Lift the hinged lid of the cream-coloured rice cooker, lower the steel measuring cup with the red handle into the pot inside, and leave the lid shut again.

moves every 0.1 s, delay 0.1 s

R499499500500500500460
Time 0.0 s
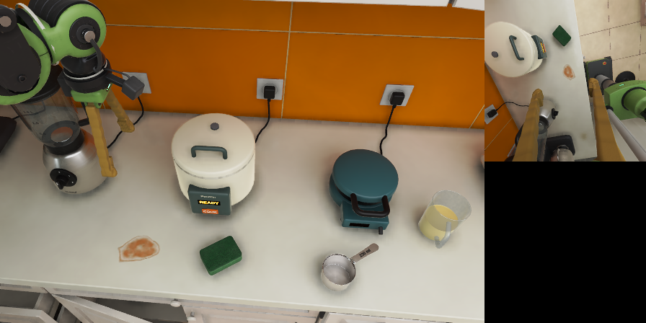C550 R441633367500600500489500401096e340560264

R504505500501500498460
R514514498502499495460
R525523496504499491460
R533531495505499489460
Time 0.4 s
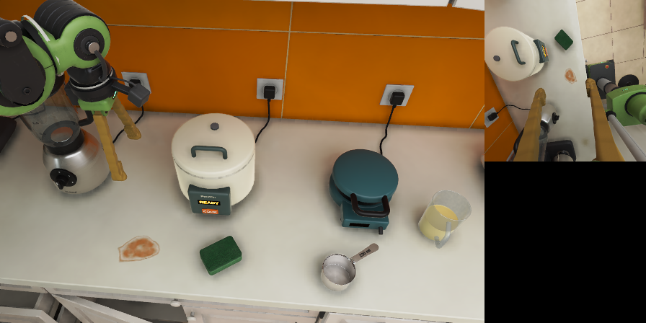C550 R445637366505600503490503401082e340560264

R536534494506499487465
R538535494506498486500
R539534497505498486500
R541532501504499487500
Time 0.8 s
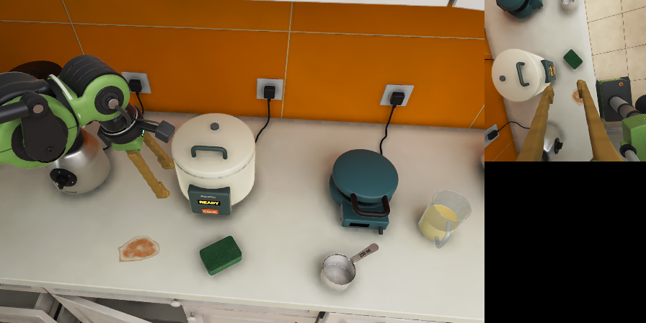C550 R462653363523597512494514401046e340560263

R541529510502500488500
R540525517500501488500
R537520526498501488500
R530514532496501488500
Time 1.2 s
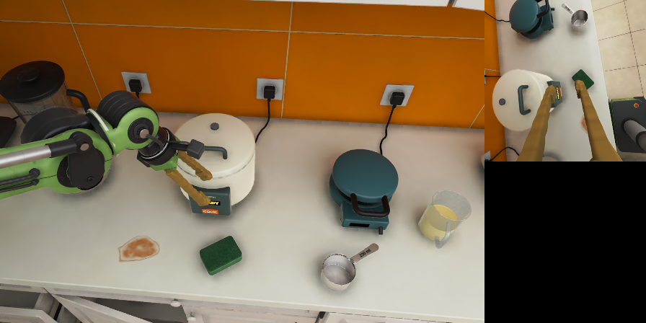C550 R481665369540591514497516401042e348561271

R518506535495502486500
R507497537495503484500
R496490536495503482500
R491487535495503482500
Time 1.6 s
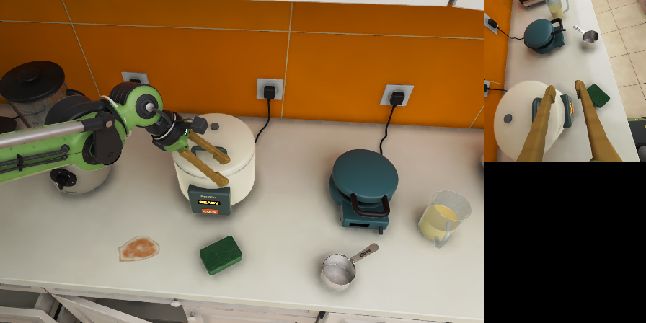C550 R488667384559581505496509401042e357564282

R488486533495503482500
R487486531495502482500
R488489528496502483500
R489494524496502484500
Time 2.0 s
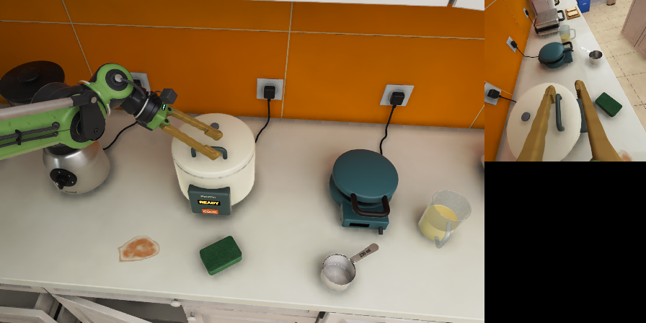C550 R483661398578562497494503400042e357566292

R491502517497502487500
R494509509498502492500
R497509503499501495500
hold
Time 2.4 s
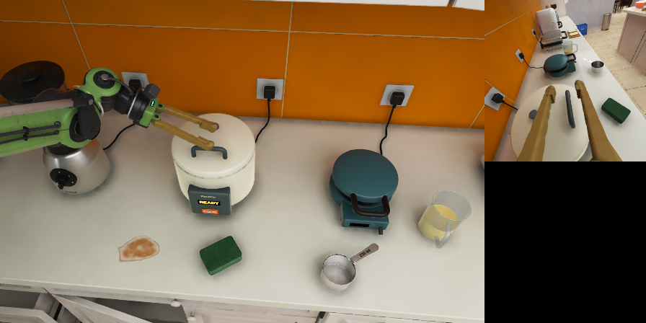C550 R481663405588548492491500400042e358569301

hold
hold
hold
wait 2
R498499501
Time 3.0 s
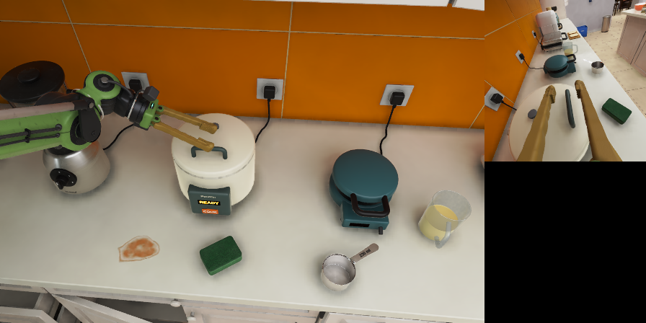C550 R480663405588547492491500400042e359570302

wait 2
R498500500499500500494
R498507500
R498515501500500500500
R499519501
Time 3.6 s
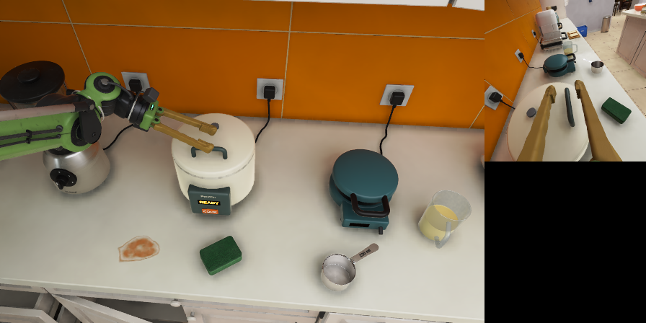C550 R480666405588547492491500400039e359570303

R498517501
R498515500
R498511500
R499506500
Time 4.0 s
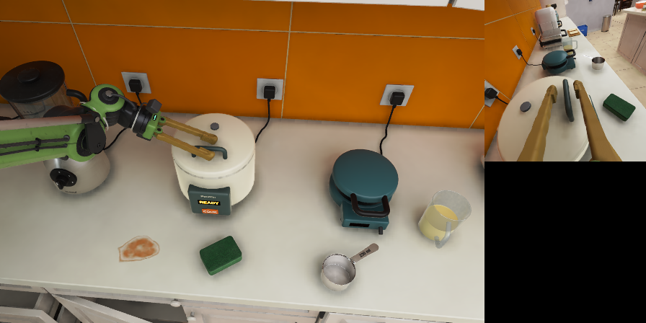C550 R480673405588547492491500400036e361572307

hold
hold
R498499500500500500464
hold
hold
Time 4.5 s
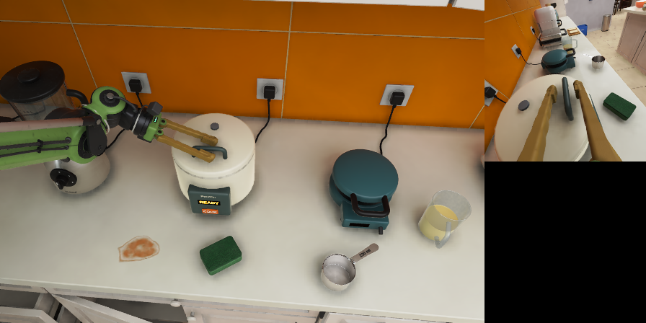C550 R480675405588547492491500400036e362572308

hold
hold
hold
hold
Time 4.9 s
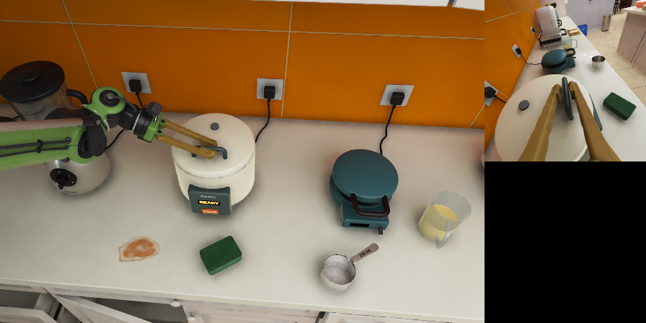C550 R480675405588547492491500400013e362572308

hold
hold
hold
R499498502
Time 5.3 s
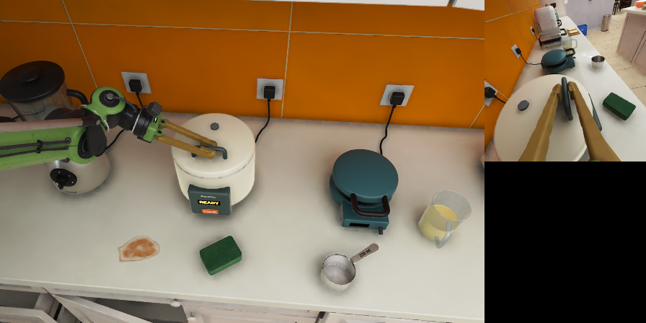C550 R480675405588547492491500400011e361572308

R499492504
R499485506
R499473511496500500500
R500466518491499501500
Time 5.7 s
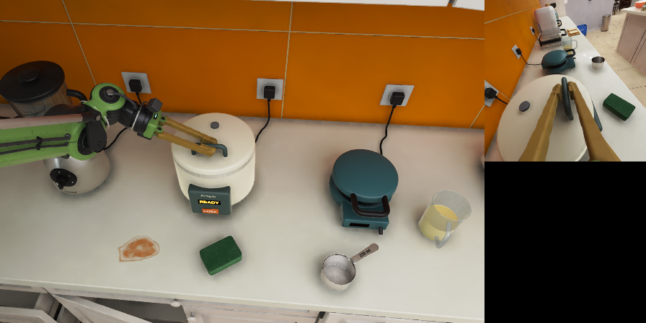C550 R480672405588547492491499400011e361572307

R501460526488499501500
R501458532486499500500
R502461539485499500500
R502467544485499500500
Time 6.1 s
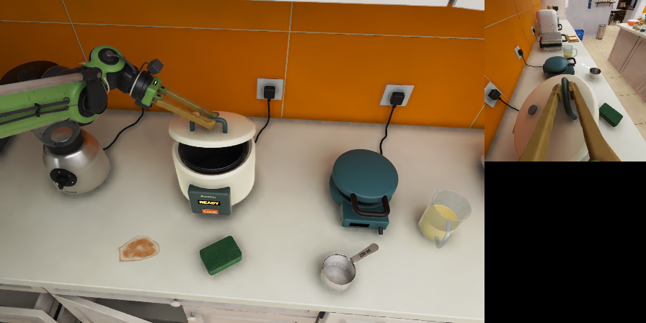C550 R481655414587547483491482402011e361574311

R503472548484499500500
R503478551484499501500
R502485550486498501500
R502491546488498501500
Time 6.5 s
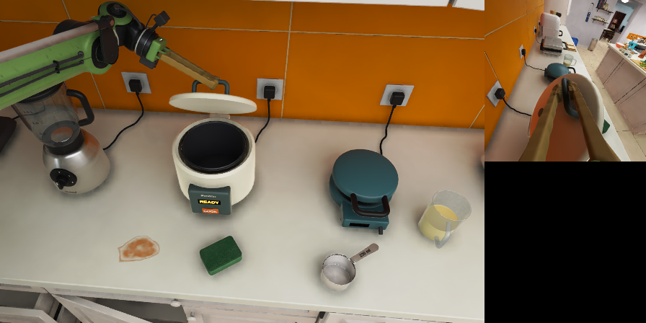C550 R483642433586543471491458410011e366584328

R501497537490499500500
R501500525493499500500
R500501514
hold
